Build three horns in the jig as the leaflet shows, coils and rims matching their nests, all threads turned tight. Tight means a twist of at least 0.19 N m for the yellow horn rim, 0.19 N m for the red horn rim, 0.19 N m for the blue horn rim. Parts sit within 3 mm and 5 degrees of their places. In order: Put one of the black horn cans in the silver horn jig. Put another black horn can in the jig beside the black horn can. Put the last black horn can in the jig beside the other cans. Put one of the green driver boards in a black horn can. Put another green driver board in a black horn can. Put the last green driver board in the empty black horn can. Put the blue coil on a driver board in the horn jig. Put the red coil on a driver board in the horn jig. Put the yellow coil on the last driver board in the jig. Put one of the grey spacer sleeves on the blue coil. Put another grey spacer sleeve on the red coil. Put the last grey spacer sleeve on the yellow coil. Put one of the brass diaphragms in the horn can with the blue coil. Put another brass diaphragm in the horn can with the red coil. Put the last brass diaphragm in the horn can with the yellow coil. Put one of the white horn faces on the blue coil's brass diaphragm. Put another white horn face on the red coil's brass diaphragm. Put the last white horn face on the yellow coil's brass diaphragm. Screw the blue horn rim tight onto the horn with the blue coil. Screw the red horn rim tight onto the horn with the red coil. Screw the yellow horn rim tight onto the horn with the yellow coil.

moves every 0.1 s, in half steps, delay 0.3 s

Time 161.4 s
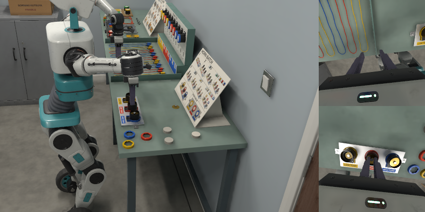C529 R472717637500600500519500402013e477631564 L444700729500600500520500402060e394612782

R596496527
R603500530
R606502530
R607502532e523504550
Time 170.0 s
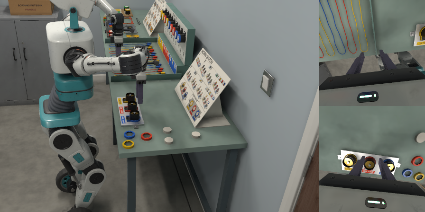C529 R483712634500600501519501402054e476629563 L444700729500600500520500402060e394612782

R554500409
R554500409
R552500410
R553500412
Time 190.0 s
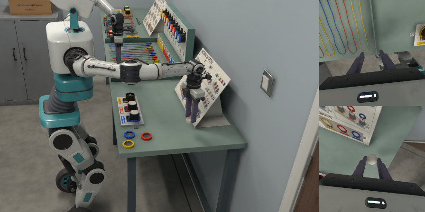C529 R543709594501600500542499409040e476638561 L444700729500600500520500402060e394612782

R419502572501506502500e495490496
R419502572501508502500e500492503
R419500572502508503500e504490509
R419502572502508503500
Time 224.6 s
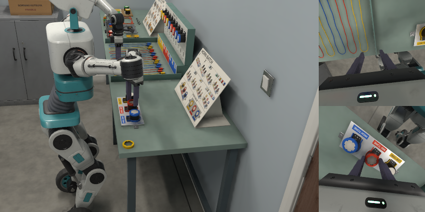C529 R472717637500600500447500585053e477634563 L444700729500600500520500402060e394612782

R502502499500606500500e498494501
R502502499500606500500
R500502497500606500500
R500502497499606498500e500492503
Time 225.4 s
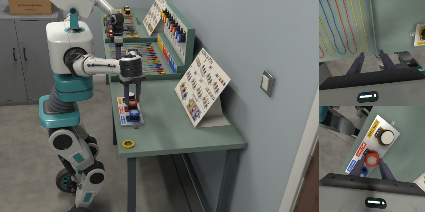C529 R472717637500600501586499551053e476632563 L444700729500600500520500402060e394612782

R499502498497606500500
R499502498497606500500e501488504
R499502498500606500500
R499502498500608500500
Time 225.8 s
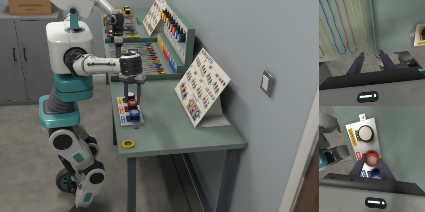C529 R472717637500600501596500473053e476631563 L444700729500600500520500402060e394612782

R499502498498608501500e501492504
R499502498498606501500
R499502498500606500500
R499502498500606500500e500492503
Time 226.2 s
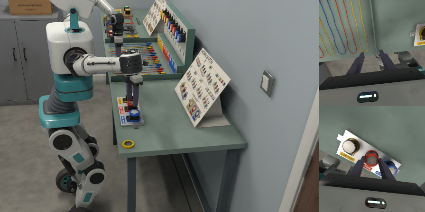C529 R472717637501600501547500412053e476629564 L444700729500600500520500402060e394612782

R499502498500606500500
R499502498498608501500
R499502498498608501500e499490506
R499502498500600500510
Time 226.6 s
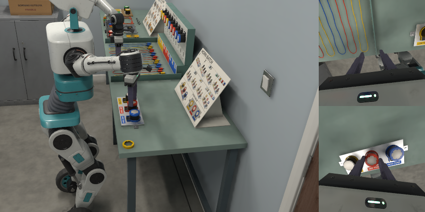C529 R472717637500600500470500405053e476628565 L444700729500600500520500402060e394612782

R499502498500562500508
hold
hold
R501500502500492500500
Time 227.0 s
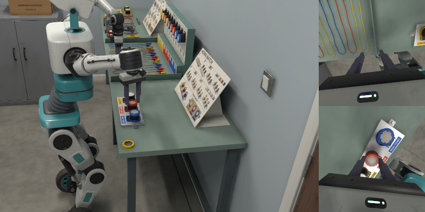C529 R472717637500600500411500454053e476626565 L444700729500600500520500402060e394612782

R500500500500454500500
R500500500500412500500e501502502
R500498500500392500500
R501498502500390500500
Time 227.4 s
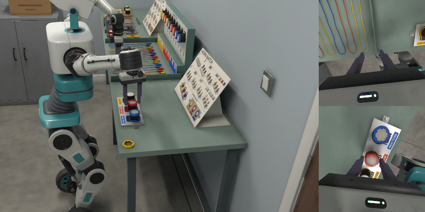C529 R472717636500600500408500461061e476626565 L444700729500600500520500402060e394612782

R501500502500390500500e502506499
R500500500500390500500
R500500500500388500500
R500500500500388500500e502508499
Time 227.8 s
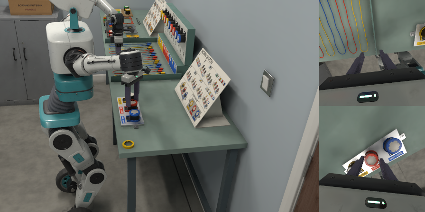C529 R472717636500600500458500409061e476628565 L444700729500600500520500402060e394612782

R500500500500390500500
R500500500500390500500e500502497
R500500500500390500500
R500500500500390500500
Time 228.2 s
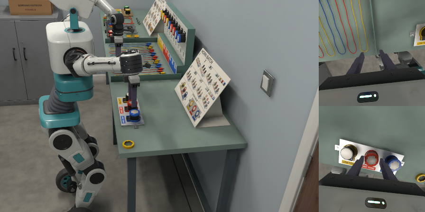C529 R472717636500600500539500408061e476629564 L444700729500600500520500402060e394612782

R500500500500388500500e500504497
R500500500500388500500
R500500500500390500500
R500502500500390500500e500504500
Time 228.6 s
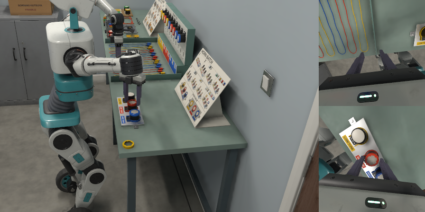C529 R472717636500600500594500467061e477631564 L444700729500600500520500402060e394612782

R500500500500390500500
R500500500500396500500
R500500500500436500500
R500500500500478500500
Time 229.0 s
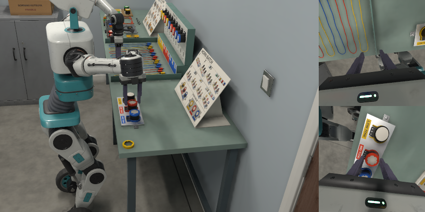C529 R472717636500600500588500548061e477632563 L444700729500600500520500402060e394612782

hold
hold
R500500500500500500486
hold
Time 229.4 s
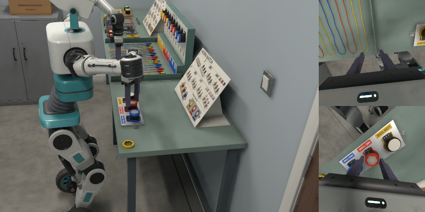C529 R472717636500600500555500584061e477633563 L444700729500600500520500402060e394612782

hold
hold
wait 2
R500500500500508500500
R500500500500546500493e499492498
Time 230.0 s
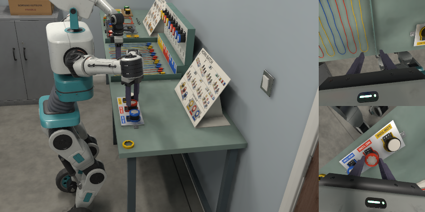C529 R472717637500600500554500584053e477633563 L444700729500600500520500402060e394612782

R500500500500588500504
R500500500500608500500
R500500500500610500500e498492501
R500502500500610500500
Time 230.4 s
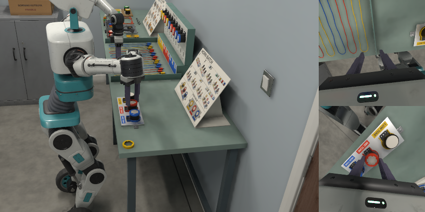C529 R472717637499600500573500569053e477632563 L444700729500600500520500402060e394612782

R500500500499610498500
R502500499499612498500e500492503
R502502499500612500500
R500502497500610500500e498490504
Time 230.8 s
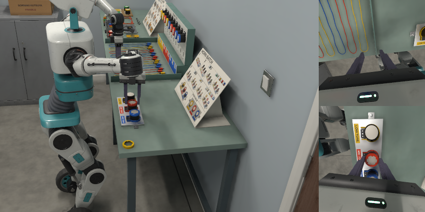C529 R472717637500600501600500493053e477631563 L444700729500600500520500402060e394612782

R500502497498610501500
R500500497498612501500
R500500497497612500500e502492509
R500500497497610500500
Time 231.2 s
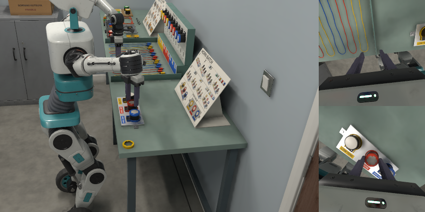C529 R472717637500600501562501422053e476630564 L444700729500600500520500402060e394612782

R500500497498610501500
R500500497500612500500e498488504
R499500498497612500500
R499500498497612500500
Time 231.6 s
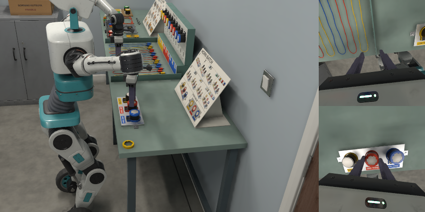C529 R472717637500600500484500401053e476629565 L444700729500600500520500402060e394612782

R498500497498604501510
R498500497500564500508e497494500
R499500498500522500500
R499500498498504501500
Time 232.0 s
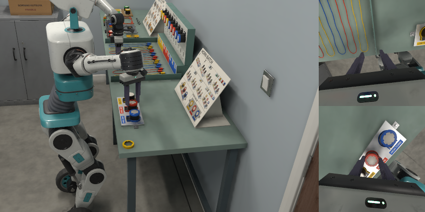C529 R472717637501600500416500446053e476627566 L444700729500600500520500402060e394612782

hold
hold
R500500500500492500500
R500500500500454500500
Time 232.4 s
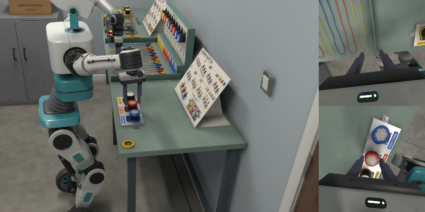C529 R472717636500600500407500463061e476626565 L444700729500600500520500402060e394612782

R500500500500412500500e500504497
R500500500500392500500
R500500500500390500500
R500500500500390500500e500506497
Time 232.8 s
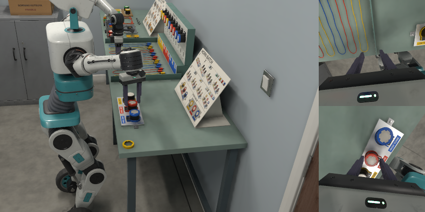C529 R472717636500600499418500442061e476627565 L444700729500600500520500402060e394612782

R500500500500390500500
R500500500500390500500
R500500500500390500500e500504500
R500500500500390500500
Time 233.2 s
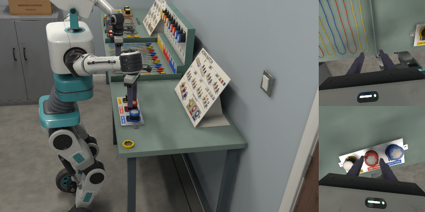C529 R472717636501600500487500401061e476628565 L444700729500600500520500402060e394612782

R500500500500390500500
R500500500500390500500e500504500
R501500502500390500500
R500500500500390500500
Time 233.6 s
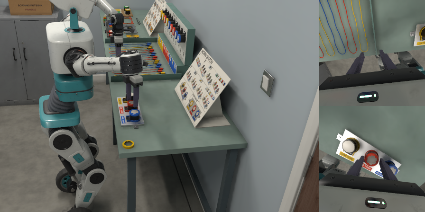C529 R472717636500600501565500424061e476629564 L444700729500600500520500402060e394612782

R500500500500390500500e501504502
R500500500499390498500
R500500500499390498500
R500500500500390500500e500506497
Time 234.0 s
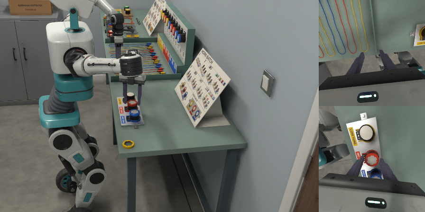C529 R472717636500600501600500496061e476631563 L444700729500600500520500402060e394612782

R500500500500398500500
R500500500500438500500
R500500500500478500500
hold
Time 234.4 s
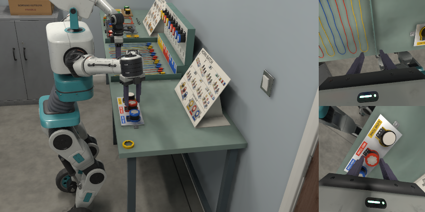C529 R472717637500600500571500570061e477632564 L444700729500600500520500402060e394612782

R500500500500500500487
hold
hold
hold
hold
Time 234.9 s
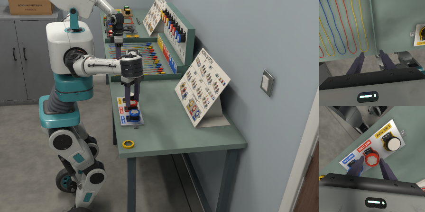C529 R472717636500600500557500582061e477633563 L444700729500600500520500402060e394612782

hold
R499500498500500500493
hold
R499500498500500500504
hold
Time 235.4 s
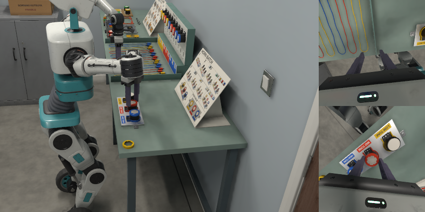C529 R472717637500600500557500582053e477633563 L444700729500600500520500402060e394612782

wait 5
R500502500498544501500
R500502500498588501500e502492506
R499500498500604500500
R499500498500604500500
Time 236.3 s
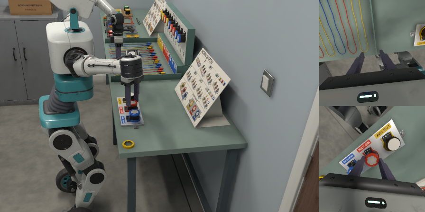C529 R472717637500600501557499582053e477633563 L444700729500600500520500402060e394612782

R500500500500604500500e500492503
R500502500498604501500
R500502500498604501500
R499500498500604500500e498492501
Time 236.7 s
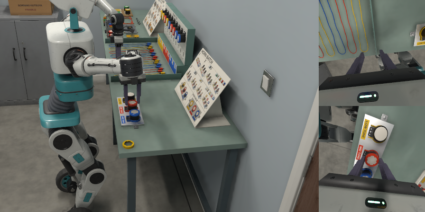C529 R472717637500600501597499525053e477632563 L444700729500600500520500402060e394612782

R500500497500604500500
R499500498500604500500
R500500500500604500500e500492503
R500500500500604500500
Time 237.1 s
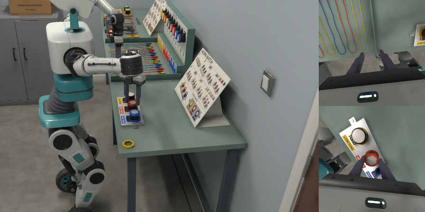C529 R472717637500600500586500450053e477630564 L444700729500600500520500402060e394612782

R500500497498606501500
R500502497498604501500e500490503
R500500497500596500500
R499500498499586498500
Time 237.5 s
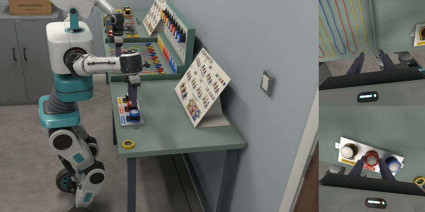C529 R472717637501600500526500403053e476629564 L444700729500600500520500402060e394612782

R499500498498576501500
R499500498498568501500e501492504
R499500498498562501500
R499500498500554500500
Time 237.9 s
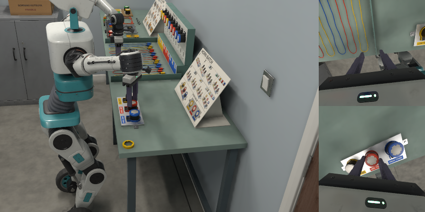C529 R472718637501600500456501410053e476628565 L444700729500600500520500402060e394612782

R500500497500536500500
R499500498498520501500
R499500498498516501500
R499500498500514500500
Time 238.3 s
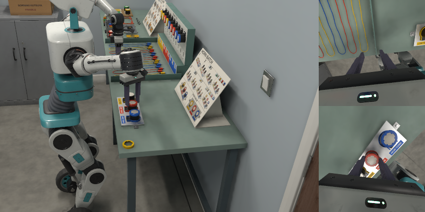C529 R472718637500600500421500439053e476627565 L444700729500600500520500402060e394612782

R499500498500514500500
R500500500498514501500
R500500500498518501500
R499500498500522500500
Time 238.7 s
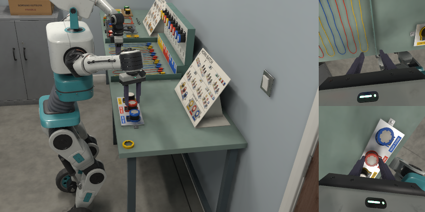C529 R472718637500600500414500449053e476627565 L444700729500600500520500402060e394612782

R500500500500496500500
hold
hold
hold
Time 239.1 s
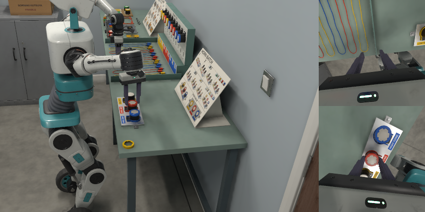C529 R472718637500600500409500459053e476627565 L444700729500600500520500402060e394612782

hold
R502500499500492500500
R502500499500484500510
R499500498500488500500
hold
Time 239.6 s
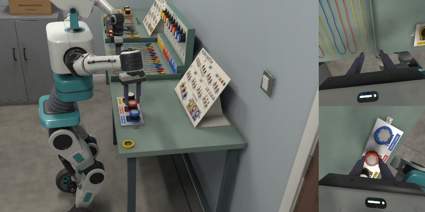C529 R472718637500600500411500454053e476627565 L444700729500600500520500402060e394612782

hold
hold
hold
R501498502
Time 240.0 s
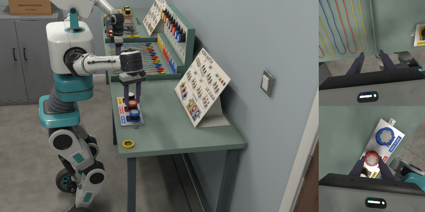C529 R472718637500600500415500448054e476628565 L444700729500600500520500402060e394612782

R501486502500498500500
R501474494500492500500
R501470472500464500500
R502474446500430500504
R500486427500408500500e446528423
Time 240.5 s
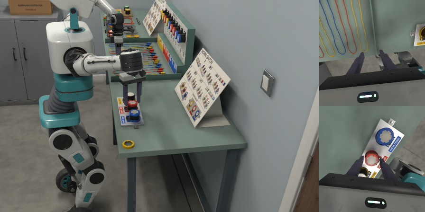C529 R472716637500600500415500447063e476627565 L444700729500600500520500402060e394612782

R501496419500398500500e436538423
R501500419497394500500
R501502419497396500500
R504500422497398500500
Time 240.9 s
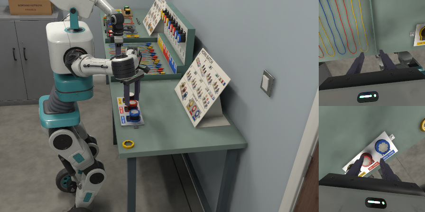C529 R472711626500600500447500415067e468631552 L444700729500600500520500402060e394612782

R502500423497400500500
R502502423498400501500
R502502423498402501500
R502500423499402498500e422562476
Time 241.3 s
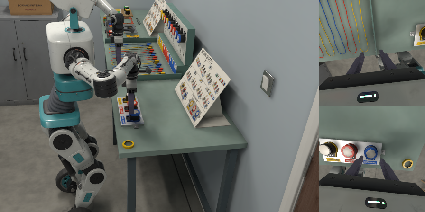C529 R473711609500600500522500402067e452643537 L444700729500600500520500402060e394612782

R502500423499400498500e429562486
R503502425497400500500e434544490
R502502423497402500500e437518493
R502502423497402500500e436496491
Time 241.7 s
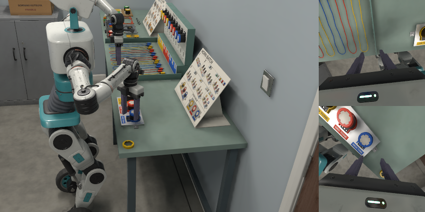C529 R473711593500600501582501443067e434657529 L444700729500600500520500402060e394612782

R502504423499402498500e437478493
R503510428499406498500e441476495
R502520440497422500500e459492499
R503530455499440498500
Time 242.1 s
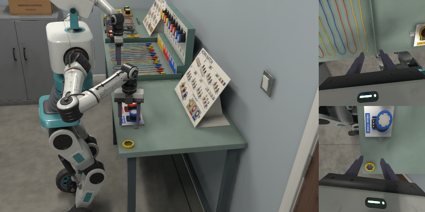C529 R473712576500600501599500513067e419663527 L444700729500600500520500402060e394612782

R501534472499464498500
R499528486499482498500
R499520496
R500512500500498500500
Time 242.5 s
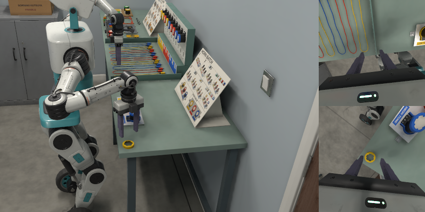C529 R474716563500600501575500566067e409660527 L444700729500600500520500402060e394612782

hold
hold
hold
hold
